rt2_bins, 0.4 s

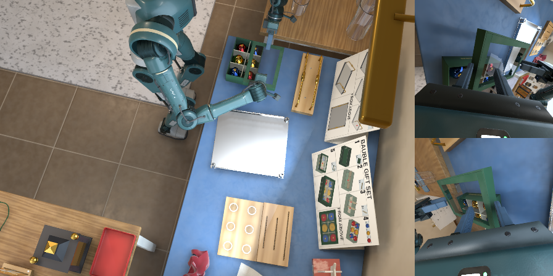R 473 -125 137, 4 63 -78, -4 -78 -63, 46. L 484 70 137, -2 -62 -78, -4 -78 62, 47. Base. Camera 406 -976 1802, -6 31 -95, 98 19 0

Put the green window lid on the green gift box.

0 76 154 126 129 129 123 152 78 154 127 129 129 125 151 128 128 128
